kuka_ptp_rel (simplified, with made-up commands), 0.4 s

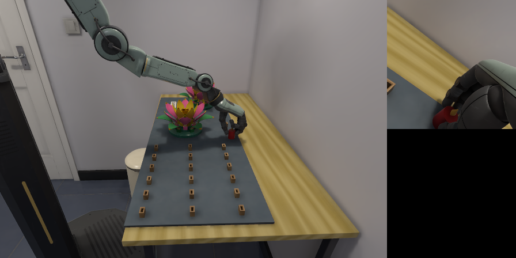R joints 25 18 52 -17 -31 25, 625 -267 47, 5 -4 -100, 79 -61 7, 23, tips 19 34 149, 31 76 151, 9 76 151, -13 49 80. Torso joints 840. Base. Camera -52 -815 509, 56 68 -47, 77 -64 0

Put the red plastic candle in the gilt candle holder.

PTP_REL {A1 0.00, A2 -1.10, A3 3.34, A4 1.00, A5 -2.13, A6 -1.18}
GRIP(7.6)
SET_thumb({thumb_x 0.9, thumb_y 4.3, thumb_z -2.5})
SET_index({index_x -0.6, index_y 0.2, index_z -1.7})
SET_middle({middle_x -1.1, middle_y 0.3, middle_z -1.5})
SET_ring({ring_x 0.0, ring_y 0.0, ring_z -4.1})
